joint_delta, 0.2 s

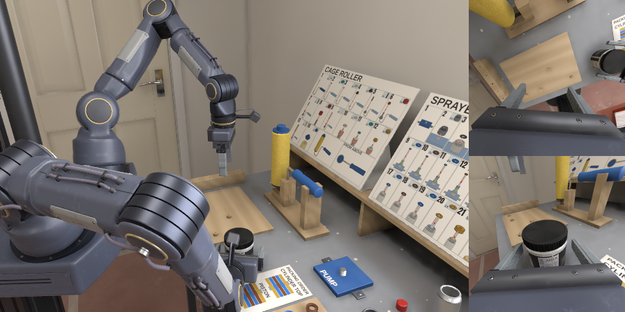R joints 29 75 11 98 67 48 8, 444 -31 836, 17 95 -26, 98 -17 0, 100. L joints 24 35 41 114 -53 57 -140, 413 174 980, 0 0 -100, -15 -99 0, 84. Torso joints 590. Base. Camera 441 -776 1424, 0 92 -40, 100 -1 -3

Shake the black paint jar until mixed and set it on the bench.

R499501501500502497498500 B500500500
